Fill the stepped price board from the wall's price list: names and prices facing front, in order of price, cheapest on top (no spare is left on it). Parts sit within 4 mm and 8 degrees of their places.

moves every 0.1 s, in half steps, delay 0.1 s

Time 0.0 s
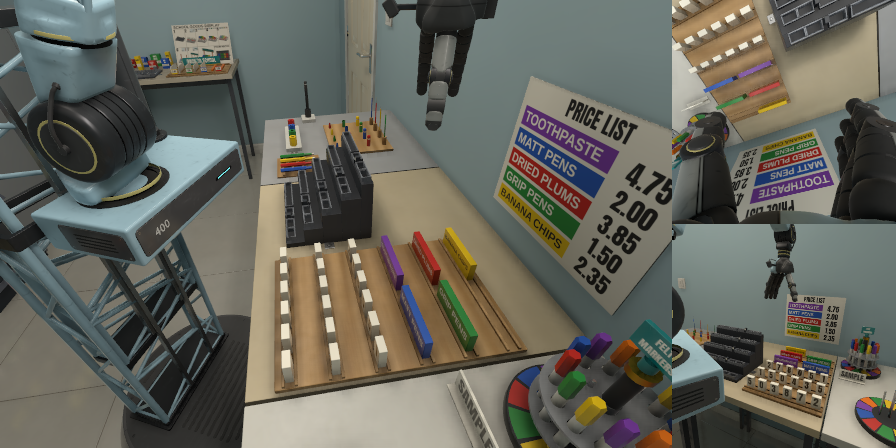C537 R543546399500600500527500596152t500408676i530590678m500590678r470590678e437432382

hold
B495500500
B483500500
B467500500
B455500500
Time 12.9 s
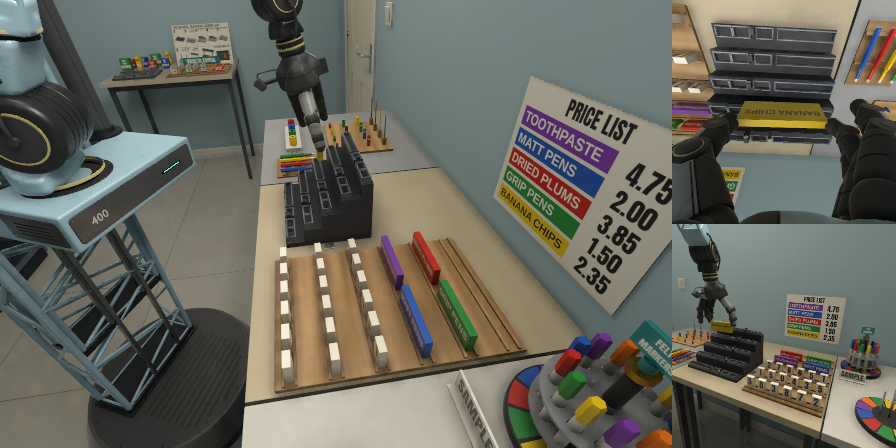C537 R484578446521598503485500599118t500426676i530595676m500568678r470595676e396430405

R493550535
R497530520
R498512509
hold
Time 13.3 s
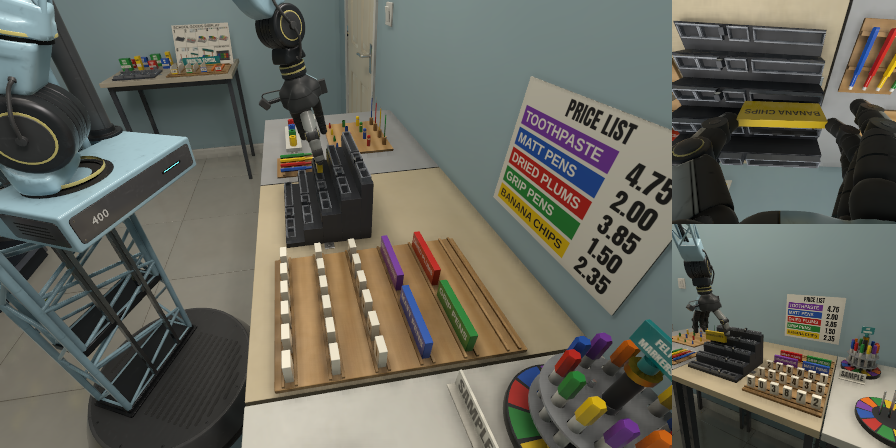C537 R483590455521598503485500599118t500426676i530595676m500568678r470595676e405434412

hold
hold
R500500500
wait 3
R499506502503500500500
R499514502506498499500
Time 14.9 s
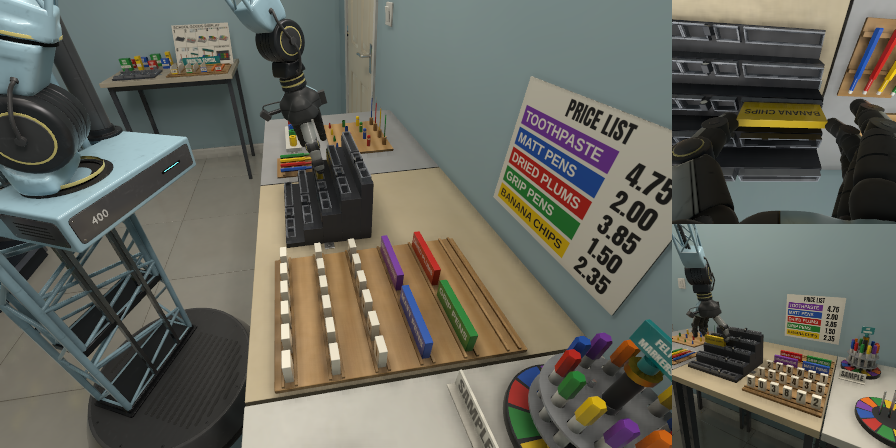C537 R482596456521598506484497599118t500426676i530595676m500568678r470595676e409436413

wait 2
Rt500510502m500485501
Rt500503501m500495501
Rt500499500m500501500
hold
Rt500499500m500501500
hold
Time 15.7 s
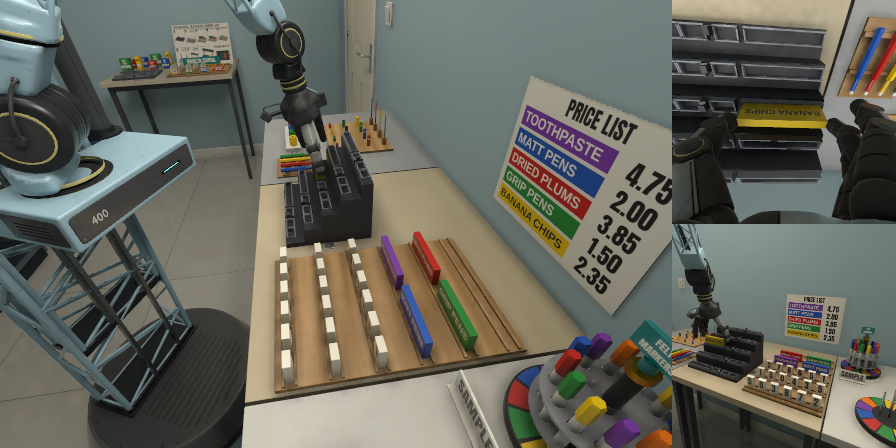C537 R483597456521598506484497599122t500425676i530595676m500570678r470595676e410436413

Rt500497500m500503500
hold
Ri500504498r500504498
Rt500497500i500515492m500505500r500515492
Ri500517491r500517491
R498488499i500521487r500516490
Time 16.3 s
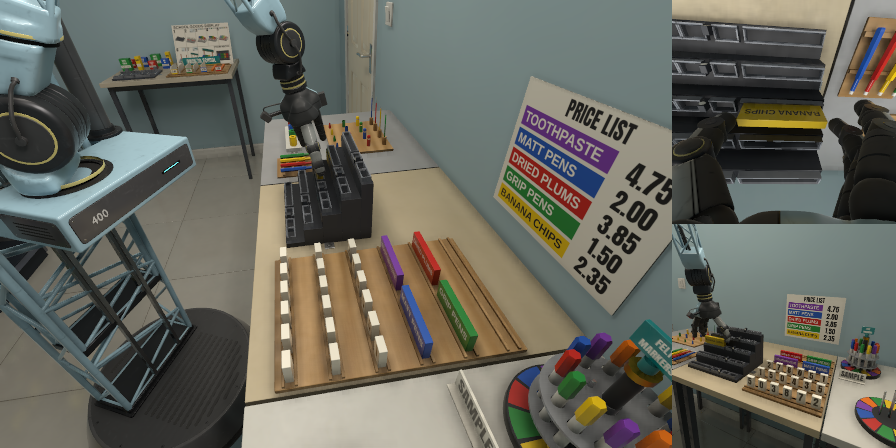C537 R483597456521598506484497599131t500421675i530603672m500575678r470603672e410436413

R499472494t500500501i500516488r500515490
R504458475i500512491r500513491
R508454453t500501500i500507494r500510492
R512462426
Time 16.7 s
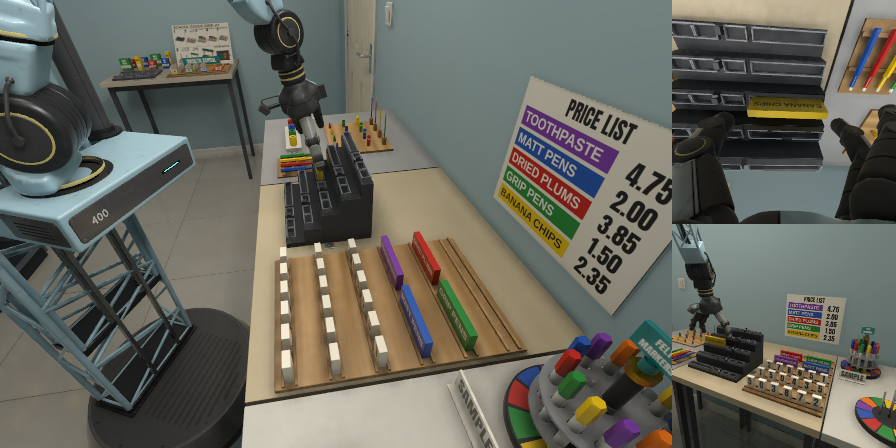C537 R483590452521598506484497599134t500419676i530623659m500577678r470622660e406434410

R514476404i500501499r500503497
R516490395r500504496
R517496394497500500500
R517498394
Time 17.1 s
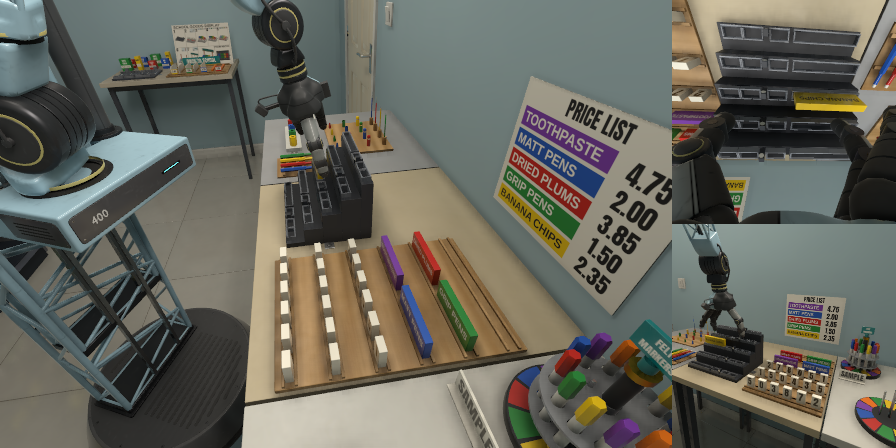C537 R486586432521598507484497599133t500421676i530624657m500577678r470621660e400431400

R517500394r500505496
R520502394
R521502395r500503497
R524504397
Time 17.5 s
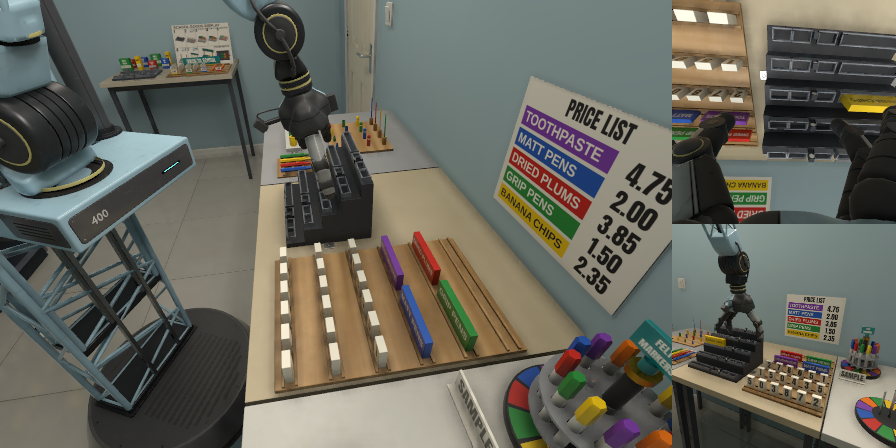C537 R490586409521598506484497599133t500421676i530624657m500577678r470625657e400431392

R529508398497502500500
R538514400
R544516405
R550520407
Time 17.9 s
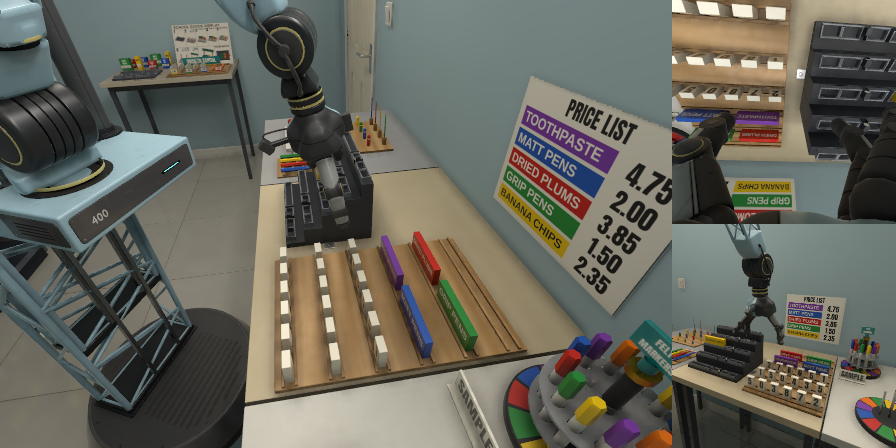C537 R497588387521598505484498599133t500421676i530624657m500577678r470625657e405433383

R553524409497500500500e551528461
R558526413e554532463
R561526418
R562528417
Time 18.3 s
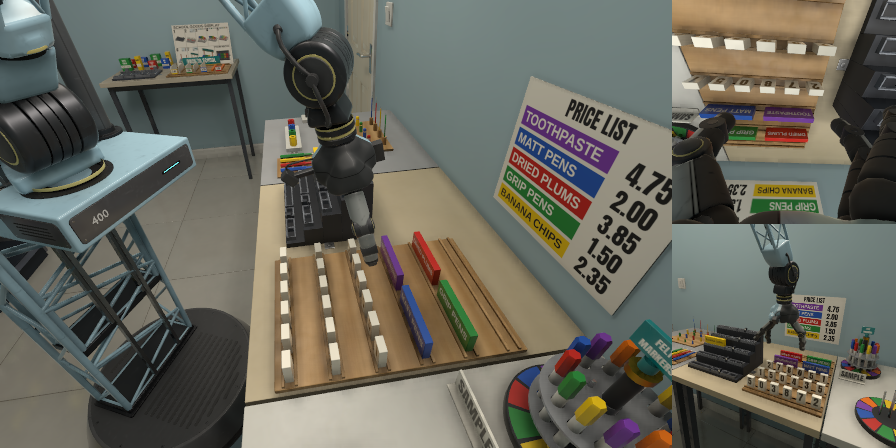C537 R509593367520598504484499599133t500421676i530624657m500577678r470625657e415439373

R561530418
R563532420
R559534422
R551540431
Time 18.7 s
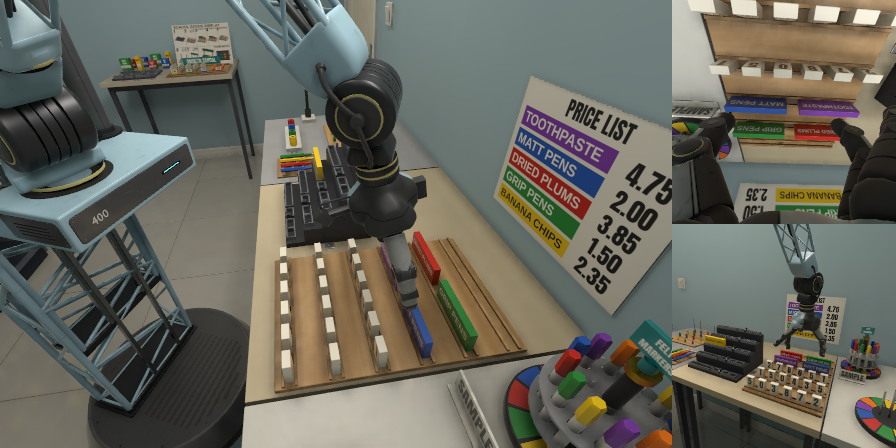C537 R523600349520598504484499599133t500421676i530624657m500577678r470625657e427449362

R540542445497500498500
R525536468
R513526487
hold
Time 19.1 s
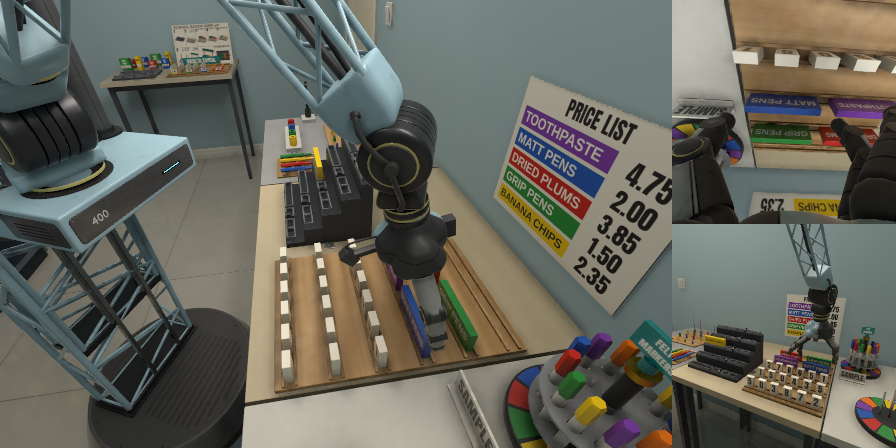C537 R530608339520598504484500599133t500421676i530624657m500577678r470625657e435458354

R500502500
R499500502
hold
hold
hold
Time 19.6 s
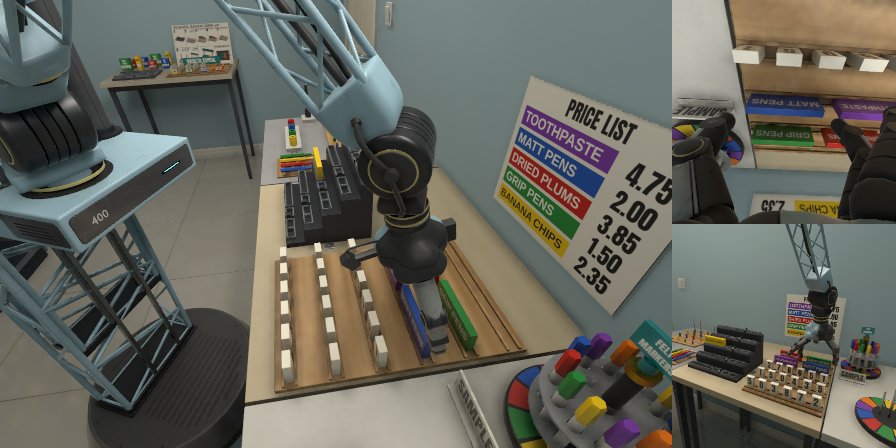C537 R530609339521598503484500599133t500421676i530624657m500577678r470625657e436459353

hold
R500514500
R500528500
R500536500
R500534500500502500500
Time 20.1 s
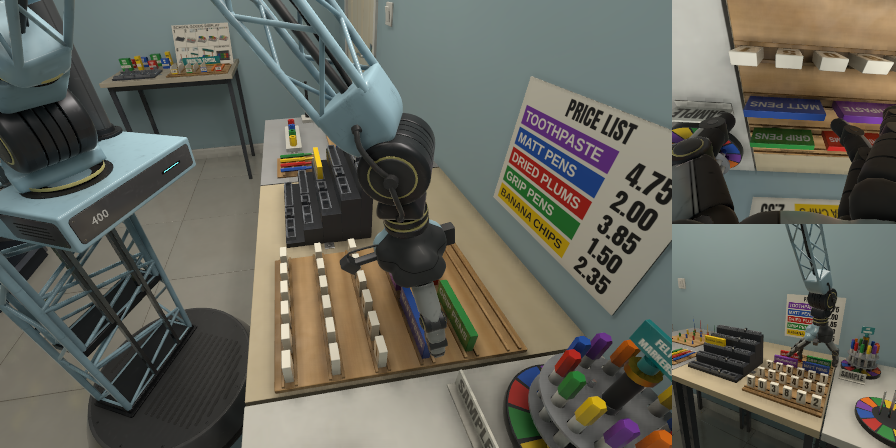C537 R530612339521598503484500599133t500421676i530624657m500577678r470625657e438460353

R498524499
R500516500500500500500
hold
hold
